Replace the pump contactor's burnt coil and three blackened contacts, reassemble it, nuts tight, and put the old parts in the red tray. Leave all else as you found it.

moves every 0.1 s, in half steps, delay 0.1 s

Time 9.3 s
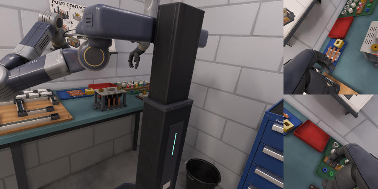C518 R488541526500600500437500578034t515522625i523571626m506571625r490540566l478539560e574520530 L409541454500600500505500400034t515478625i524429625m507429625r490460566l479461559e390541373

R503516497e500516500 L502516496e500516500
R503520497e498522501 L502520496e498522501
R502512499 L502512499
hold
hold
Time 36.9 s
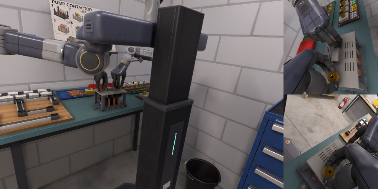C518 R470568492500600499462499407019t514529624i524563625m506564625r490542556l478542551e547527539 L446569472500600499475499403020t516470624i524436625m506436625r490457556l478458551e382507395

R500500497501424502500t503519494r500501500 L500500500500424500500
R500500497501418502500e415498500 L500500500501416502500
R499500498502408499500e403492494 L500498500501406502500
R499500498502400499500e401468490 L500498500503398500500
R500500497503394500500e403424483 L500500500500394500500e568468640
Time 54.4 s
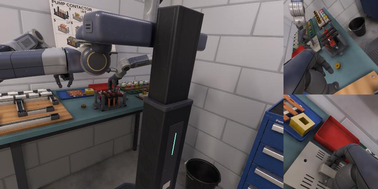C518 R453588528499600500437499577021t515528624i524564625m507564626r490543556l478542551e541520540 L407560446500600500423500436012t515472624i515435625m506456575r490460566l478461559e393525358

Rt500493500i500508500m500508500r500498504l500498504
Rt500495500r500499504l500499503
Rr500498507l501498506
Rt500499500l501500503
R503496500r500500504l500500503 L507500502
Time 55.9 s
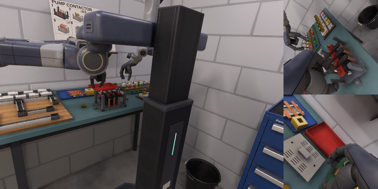C518 R481562536499600501415499553036t515521624i524572625m507573626r490540566l478539560e583505523 L447564467481596521423499436012t515472624i515435625m506456575r490460566l478461559e382515385

R600462527499466498500 L562532529511500506500
R597462527499466498500 L534540515505500503500
R581468517499470498500 L512528505504500502500
R560476511499478498500 L502510499
R532488507499488498500
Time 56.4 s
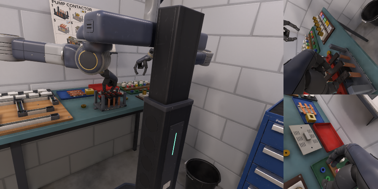C518 R503554542499600500405499530036t515521624i524572625m507573626r490540566l478539560e599514508 L456571472478594526423500436012t515472624i515435625m506456575r490460566l478461559e381517401

hold
R500500497
R500500497502500499500
hold
hold
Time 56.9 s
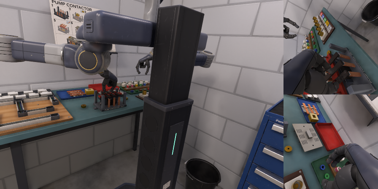C518 R505553542500600500404500526036t515521624i524572625m507573626r490540566l478539560e600516506 L456571471478594526423500436012t515472624i515435625m506456575r490460566l478461559e381517401

hold
hold
R497498497 L499500496
hold
hold
hold
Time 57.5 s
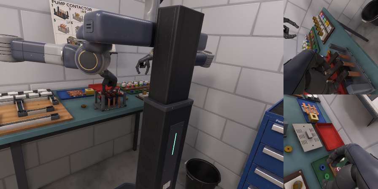C518 R505553542500600500404500527036t515521624i524572625m507573626r490540566l478539560e600516506 L456571471478594526423500436012t515472624i515435625m506456575r490460566l478461559e381517400

L500512497
L497524497
L497528497
L499526496e502514499
Re500494500 L500516497
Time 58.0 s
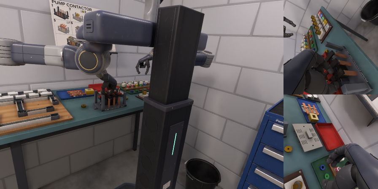C518 R505553542500600500404500527036t515521624i524572625m507573626r490540566l478539560e600516506 L455576471478594526423500436012t515472624i515435625m506456575r490460566l478461559e381521399

hold
hold
Lt500495500i500503500
L500500497t500494500i500504500
Lt500494500i500504500
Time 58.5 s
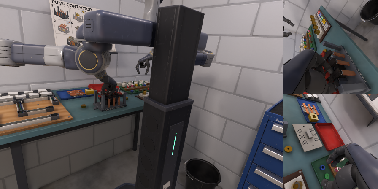C518 R505553542500600500404500527036t515521624i524572625m507573626r490540566l478539560e600515506 L455577471478594526423500436009t515470625i515436625m506456575r490460566l478461559e381521399

Lt500495500i501505500
Lt500496499i500504499
Lt501486495i502514495m500500497r500499498l501499499
Lt503476490i504524490r500500497l501499497
Lt503473488i505526488m500500497r500500497
Lt503473488i505527488m500500497r500500497l501500497
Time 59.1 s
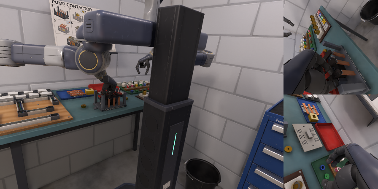C518 R505553542500600500404500527036t515521624i524572625m507573626r490540566l478539560e600515506 L455577471478594526423500436002t515465624i516440625m506456572r490460564l479460557e381521399

Lm500500497r500500497
Lm500500497r500500497l500500498
Lt503474489m500500497r500500497l500500498
hold
Lm500500497r500499497l500499498
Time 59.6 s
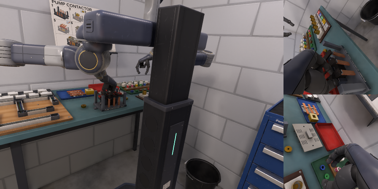C518 R505553542500600500404500527036t515521624i524572625m507573626r490540566l478539560e600515506 L455577471478594526423500436002t515464624i516440625m506456567r490460559l479460554e381521399

L502498499501500502500
L502498499505500503500m500500497l500499498
L503498497507500505500m500500497r499499499l500499499
L503498497507500505500
L502500499507500505500
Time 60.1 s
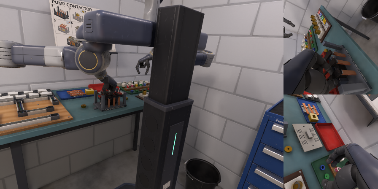C518 R505553542500600500404500527036t515521624i524572625m507573626r490540566l478539560e600515506 L455577471476592529423500436002t515464624i516440625m507456564r490459557l478459551e381522400

L502496499504500505500t503474489m500499499r500499499l500499499
L500480497503500503500
L500460500
L499446511
L498442528
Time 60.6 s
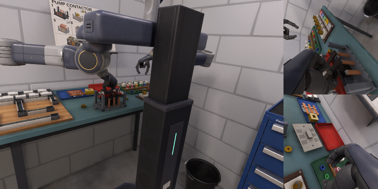C518 R505553542500600500404500527036t515521624i524572625m507573626r490540566l478539560e600515506 L455569472473591532423500436002t515464624i516440625m507455562r490458556l478458551e381518401

L493462559
L490488586e508484562
L489502600
L487506601
L487508598
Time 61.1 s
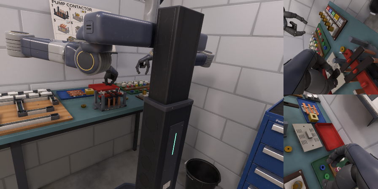C518 R505553542500600500404500527036t515521624i524572625m507573626r490540566l478539560e600515506 L453565493473591532423500436002t515464624i516440625m507455562r490458556l478458551e382514413

L487510598e518510564
L487510598e522506563
L486510600
L487508601
R500498497 L487508598
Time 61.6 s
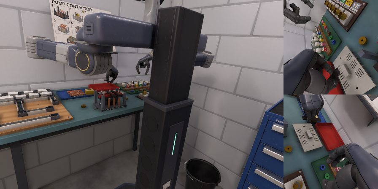C518 R505553542500600500404500527036t515521624i524572625m507573626r490540566l478539560e600516506 L449568524473591532423500436002t515464624i516440625m507455562r490458556l478458551e390517435

L487510598e535514562
L487510598
L487508598
L487512598
L486518597
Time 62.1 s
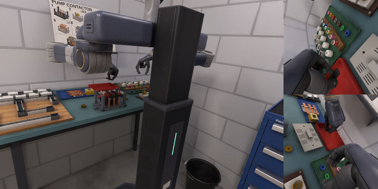C518 R505553542500600500404500527036t515521624i524572625m507573626r490540566l478539560e600515505 L447571549473591532423500436002t515464624i516440625m507455562r490458556l478458551e399521448

L487526588e570522559
L492538558t504474489r500499500
L495544525
L497530505
hold
